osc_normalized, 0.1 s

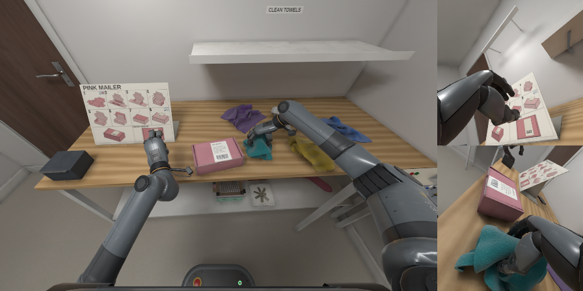R 648 -202 41, 0 0 -100, 23 97 0, 59, tips 17 9 124, 27 86 125, 6 83 126, -16 84 123. L 562 235 150, 86 26 -44, -36 -29 -89, 30, tips 17 -23 124, 26 -70 125, 6 -70 125, -13 -40 66. Base. Head 0 46. Camera 131 0 563, 70 0 -72, 0 -100 0

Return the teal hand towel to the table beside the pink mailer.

[0.001, 0.000, -0.010, 0.000, 0.000, 0.000, -0.53, 0.004, 0.011, -0.002, 0.000, -0.007, 0.003, 0.000, 0.000, 0.000, -0.005, 0.022, -0.008, 0.000, 0.000, 0.000, 0.000, 0.000, 0.000, 0.38, 0.000, 0.000, 0.000, 0.000, 0.000, 0.000, 0.000, 0.000, 0.000, 0.000, 0.000, 0.000, 0.000, 0.000, 0.000, 0.000, 0.000]
